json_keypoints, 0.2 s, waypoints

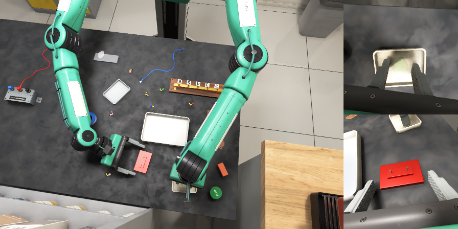R 791 41 17, 7 81 -58, 100 -9 0, 96. L 840 235 18, 16 -2 -99, -9 -100 1, 39. Base. Camera 904 203 880, -35 -7 -94, -20 98 0
{"right": {"points": [782.0, -56.1, 86.5, 732.8, 46.2, 16.6, 848.5, 36.0, 16.6]}, "left": {"points": [820.3, 238.0, 136.6, 837.1, 205.6, 18.5, 842.3, 264.7, 17.9]}, "base": [0.0, 0.0, 0.000]}

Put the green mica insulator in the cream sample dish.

{"right": {"points": [781.6, -55.8, 86.8, 731.1, 46.6, 16.1, 851.0, 35.2, 16.5]}, "left": {"points": [819.7, 237.8, 136.9, 836.7, 205.5, 18.8, 841.9, 264.6, 18.3]}}
